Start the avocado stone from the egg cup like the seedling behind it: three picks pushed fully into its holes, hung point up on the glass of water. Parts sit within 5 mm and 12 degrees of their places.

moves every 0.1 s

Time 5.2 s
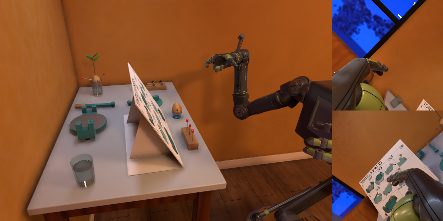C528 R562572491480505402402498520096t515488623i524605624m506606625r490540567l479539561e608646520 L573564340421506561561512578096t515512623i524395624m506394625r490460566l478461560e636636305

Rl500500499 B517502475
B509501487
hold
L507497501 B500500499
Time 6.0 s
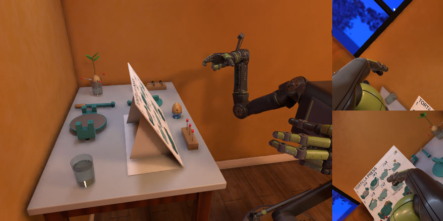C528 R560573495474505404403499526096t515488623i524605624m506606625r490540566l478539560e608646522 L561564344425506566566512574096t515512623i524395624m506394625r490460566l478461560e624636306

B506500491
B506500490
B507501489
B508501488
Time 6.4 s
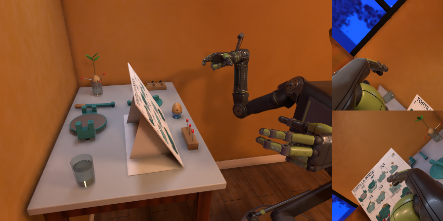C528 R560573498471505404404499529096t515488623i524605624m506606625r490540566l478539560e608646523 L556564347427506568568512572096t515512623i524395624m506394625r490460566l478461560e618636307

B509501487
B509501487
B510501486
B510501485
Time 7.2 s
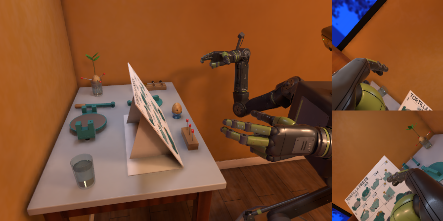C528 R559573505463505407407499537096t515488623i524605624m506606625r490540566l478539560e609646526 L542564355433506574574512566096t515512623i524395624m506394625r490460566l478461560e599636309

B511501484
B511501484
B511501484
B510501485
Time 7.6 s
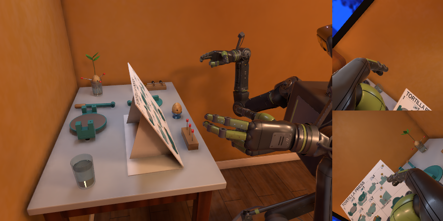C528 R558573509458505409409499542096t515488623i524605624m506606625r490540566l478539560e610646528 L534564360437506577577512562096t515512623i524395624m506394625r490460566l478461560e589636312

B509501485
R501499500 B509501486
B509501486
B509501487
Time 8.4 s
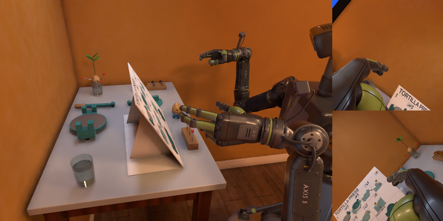C528 R558573516452505413412499548096t515488623i524605624m506606625r490540566l478539560e611646530 L522564369443506582582511556096t515512623i524395624m506394625r490460566l478461560e574636316

B505500493
B504500494
B503500496
B502501497
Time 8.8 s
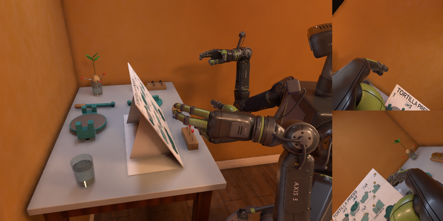C528 R558573518450505413413499550096t515488623i524605624m506606625r490540566l478539560e611646531 L520564371444506583583512555096t515512623i524395624m506394625r490460566l478461560e570636318

hold
hold
hold
hold
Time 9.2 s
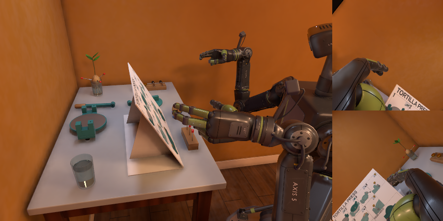C528 R558573517450505414413499550096t515488623i524605624m506606625r490540566l478539560e611646531 L519564371444506583583512555096t515512623i524395624m506394625r490460566l478461560e570636318

hold
hold
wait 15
B503497498
B511488492
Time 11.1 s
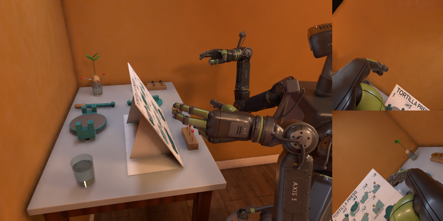C528 R558573518450505414414499550096t515488623i524605624m506606625r490540566l478539560e611646531 L519564371445506583583512555096t515512623i524395624m506394625r490460566l478461560e569636318

B521476484
B530467478
B534462475
B533463475
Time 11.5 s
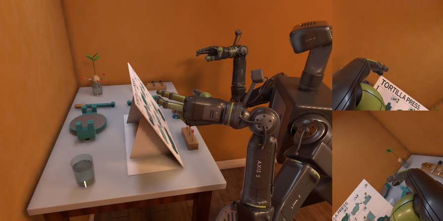C528 R555573537445505417417499555096t515488623i524605624m506606625r490540566l478539560e609646547 L507564394450506586586512549096t515512623i524395624m506394625r490460566l478461560e554636337

B527470480
B518481487
hold
hold
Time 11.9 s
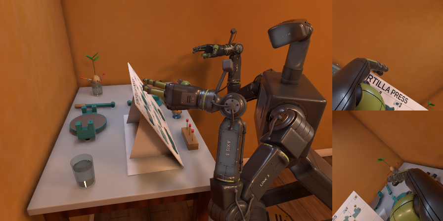C528 R553573552441505419419499559096t515488623i524605624m506606625r490540566l478539560e607646559 L499564410453506588588512546096t515512623i524395624m506394625r490460566l478461560e545636351

hold
hold
hold
hold
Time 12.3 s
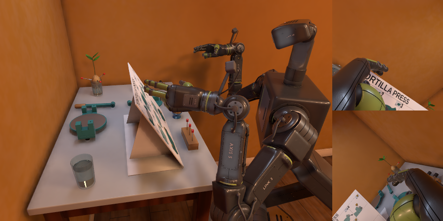C528 R553573550441505419419499559096t515488623i524605624m506606625r490540566l478539560e608646558 L500564408453506588588512546096t515512623i524395624m506394625r490460566l478461560e545636350

hold
hold
R500498497501500500500t500502501i500497501m500498500 L498498501499500502500t500498501i500503501m500502500
R499498496502500500500t500512501i500485501m500488500 L495497504498500504500t500488501i500515501m500512500
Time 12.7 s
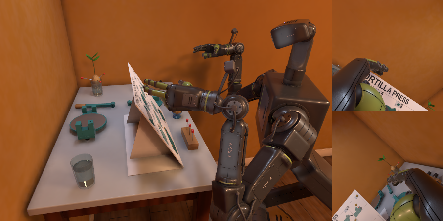C528 R553573550441505419419499559096t515488623i524605624m506606625r490540566l478539560e608646558 L500564409453506588588513546096t515512623i524395624m506394625r490460566l478461560e545636350

R498497495504500500500t500511501 L492495507496499507500t500489501
R498496493505500500500t500514501i500489500m500488500 L489493510495499511500t500486501i500511500m500512500
R497495489506499499500t500512500i500490500m500488500 L486492514493499513500t500498500i500498500m500501500
R496495487508499499500t500512500i500489500m500488500 L484492516491499515500t500488501i500504501m500506500r500499498l500500499
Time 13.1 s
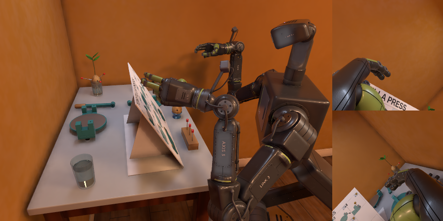C528 R552572547442511419419495558071t515504625i524589626m506591625r490540566l478539560e608644560 L495562413451506587584529545075t515498625i524409626m506407625r490460566l478461560e543637353

R495495487509499500500t500512500i500489500m500488500 L485491517490499516500t500496500i500504500r500499500l501500500
R496495487508499500500t500511500i500489500m500488500 L486492517490499515500i500502500
R496496486508499500500t500510500i500488500m500488500 L487494517489499515500i500501499m500503500r500500501
R496496485509499500500t500509500i500488500m500488500 L488495517489499515500t500490500i500503500m500506500r500500499l500500499
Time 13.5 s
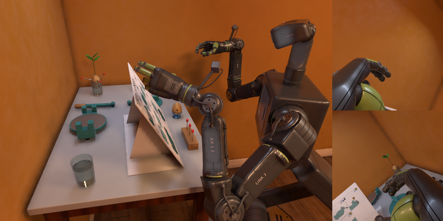C528 R550571541443522421418488556042t515517625i524574626m506576625r490540566l478539560e607640563 L488559421449508585574554539067t515494625i524411626m506412625r490459566l479461560e541636356

R497496485509498499500t500509500i500494500m500495500 L489495517489500514500t501475497i499511499m500513498r500500497l500500498
R497496485509498499500t500503500i500497500m500495500 L490496517488501513500t500496500i500502500m500503500r500500499l500500499
R496496485509498500500t500504500m500497500e496490505 L491497517487501513500t500509500i500497500m500495501r500500501l500500501
R496497484508498500500t500503499i500497499m500497499e494490504 L493497517487500513500m500492501
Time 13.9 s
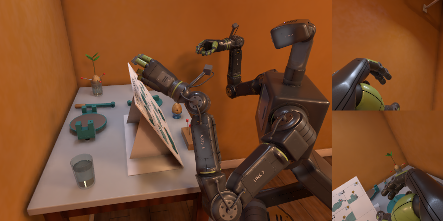C528 R548570535445533423416481551028t515524625i524567626m506568626r490540566l478539560e607635565 L483558429447513584561574527052t515484625i523416626m506417625r490460565l479461558e539633356

R497497484509498500500t501513497i499493498m500494498r500501498l501500498e496489505 L494498517487501513500
R497497485509498500500t500504499i500498499m500498499r500501500l501500500e497488505 L494499517486502512500
R497497484509498500500t501510498i500496499m500495499r500501498l500500498 L495499517485502511500
R497498483509498500500t499495501i501504501m500503501r500500501l500500501 L497500518486502511500
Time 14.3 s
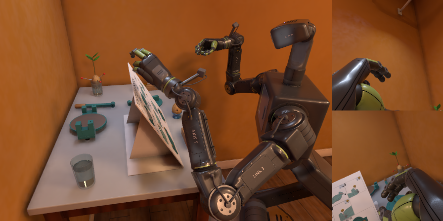C528 R547570529448544427415475546016t516532623i523563624m506564624r490540565l479539559e605630568 L480558437446521581547588508065t515493625i523413626m506413625r490460566l479461560e537626353

R497498483509497500500 L498502518485503510500
R497498484509497500500t499493502i500504501 L499503518485503509500
R497498484509497500500 L500503517485504509500
R497499483509497500500 L501504518484504509500
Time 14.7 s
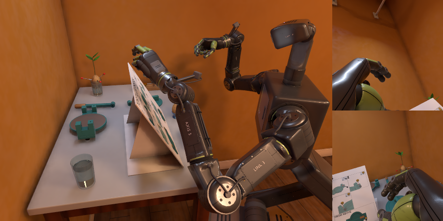C528 R545570522451554431413470539024t515527624i524566625m506567625r490540566l479539560e603624570 L480560445446531578533593485065t515493625i523413626m506413625r490460566l479461560e535617350

R497499483508497500500 L502504517484505508500
R498499483508496500500e488488499 L502505517484505507500
R498500483509496500500 L504506517484505506500
R497500483509496500500 L505508517483506506500
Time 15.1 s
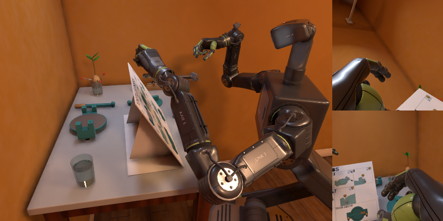C528 R543570515455563437411466530025t515527625i524566625m506567625r490540566l479539560e599618570 L480563453447544573521590461065t515493625i523413626m506413625r490460566l479461560e534605349

R498500484508496500500 L506508517483507505500
R498501483508496500500 L507508517483507504500
R498501483509496500500 L509510518483508503500
R498501483508496500500 L510511518483508503500
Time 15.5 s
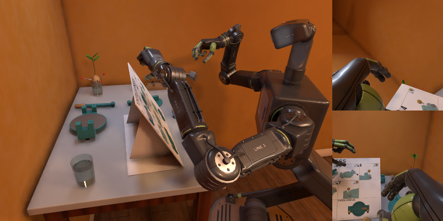C528 R542572508459571443409463520025t515527625i524566625m506567625r490540566l479539560e594613569 L483568460451558565510578438065t515493625i523413626m506413625r490460566l479461560e531596352

R498501483508496500500 L510512517484508502500
R499502483508496499500 L511513517484508501500
R499502483508496499500 L513514517483509500500
R499502484508496500500 L513514517484509500500
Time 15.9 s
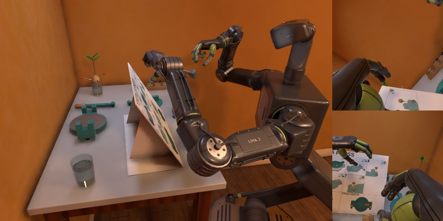C528 R541573501463578449408462510025t515527625i524566625m506567625r490540566l479539560e589608567 L487575467458572554500560420065t515493625i523413626m506413625r490460566l479461560e527591360

R499503484508495500500 L514515517484509499500e493487520
R499503483507495500500 L515517516484509497500
R499503483507496499500 L516517516484510496500
R499503484507496499500 L517518515485510496500
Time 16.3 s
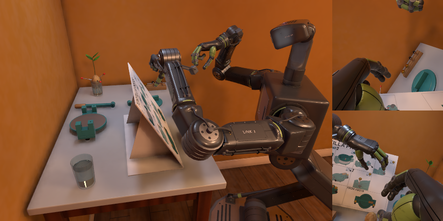C528 R540575494466583456407462499025t515527625i524566625m506567625r490540566l479539560e583604564 L494583474467585541489539409065t515493625i523413626m506413625r490460566l479461560e524586370

R499504484507495500500e486495490 L518519515485509495500
R499504484507495500500 L518521515485509494500
R499504484507496499500e493489496 L520522515486509493500
R500504485507496499500e498486500 L520523514486509493500
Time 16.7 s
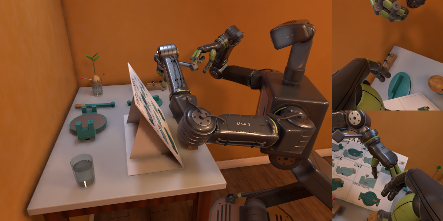C528 R539578488470588464407464489025t515527625i524566625m506567625r490540566l479539560e578601561 L502593480480595525478520405065t515493625i523413626m506413625r490460566l479461560e522584381

R500504485506496500500e496489497 L521524514486509492500
R500505485506496500500 L522525514487508491500
R500505487505496499500 L520524511489507492500
R500504489504497499500 L517522508491506493500
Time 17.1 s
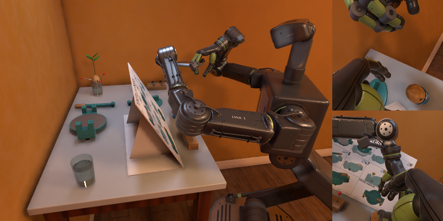C528 R539580483472591470408466481025t515527625i524566625m506567625r490540566l479539560e575597559 L510603485492599509469506405065t515493625i523413626m506413625r490460566l479461560e521584393

R501502491503498500500 L513517506493504494500
R501501494502499500500 L509513503496502496500
R501500497501499500500 L505506501498501498500
hold
